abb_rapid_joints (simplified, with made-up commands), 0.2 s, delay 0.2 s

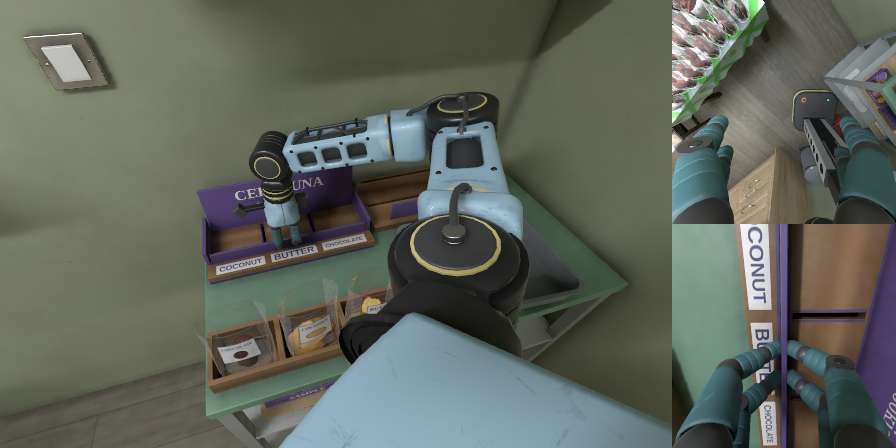R joints 75 85 -91 106 84 -75 67, 405 -425 905, 1 -1 -100, 71 -71 1, 0, tips 18 -7 130, 19 8 130, -19 8 131, -19 -8 131. L joints 154 75 -116 117 122 -115 136, 329 320 1220, 0 0 -100, 0 -100 0, 112, tips 19 66 131, 19 -66 131, -19 -66 131, -19 66 131. Torso joints 730. Base. Head -62 46. Camera 89 -70 1432, 33 -62 -72, -88 -47 0
T_ROB_R: MoveAbsJ [75.3,85.3,-91.0,106.2,83.8,-75.0,66.9], v10, fine, tool0;
T_ROB_R: g_MoveTo 0.0;
T_ROB_R: Set_thumb [18.2,-7.3,130.3];
T_ROB_R: Set_index [18.6,7.9,130.3];
T_ROB_R: Set_middle [-18.6,7.7,131.0];
T_ROB_R: Set_ring [-18.6,-7.5,130.6];
T_ROB_L: MoveAbsJ [154.5,75.1,-116.0,117.1,121.9,-115.1,135.5], v10, fine, tool0;
T_ROB_L: g_MoveTo 111.7;
T_ROB_L: Set_thumb [18.6,66.1,131.1];
T_ROB_L: Set_index [18.6,-66.1,131.0];
T_ROB_L: Set_middle [-18.6,-66.1,131.0];
T_ROB_L: Set_ring [-18.6,66.1,131.0];
Set_torso [730.1];
Set_base [0.0,0.0,0.0];
Set_head [-61.9,45.9];

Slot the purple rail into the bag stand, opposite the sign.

T_ROB_R: MoveAbsJ [75.4,85.7,-90.8,106.6,84.0,-75.1,66.7], v10, fine, tool0;
T_ROB_R: g_MoveTo 4.1;
T_ROB_R: Set_thumb [18.2,-10.9,130.6];
T_ROB_R: Set_index [18.6,11.3,130.5];
T_ROB_R: Set_middle [-18.6,11.0,131.1];
T_ROB_R: Set_ring [-18.6,-11.1,131.0];
T_ROB_L: MoveAbsJ [154.6,75.0,-115.9,117.1,122.1,-115.2,135.6], v10, fine, tool0;
Set_base [0.0,-0.1,0.0];
